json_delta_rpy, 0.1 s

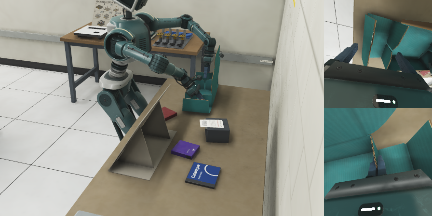R 525 -133 842, 70 -1 -72, -1 -100 0, 2. L 493 166 889, -1 -20 -98, 0 -98 20, 110. Base. Camera 740 -1987 1757, -22 86 -46, 97 25 1

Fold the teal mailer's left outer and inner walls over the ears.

{"right": {"grip": 0.00}, "left": {"position": {"x": -0.6, "y": -0.6, "z": -13.7}, "rotation": {"roll": -1.8, "pitch": 0.0, "yaw": -0.1}}}
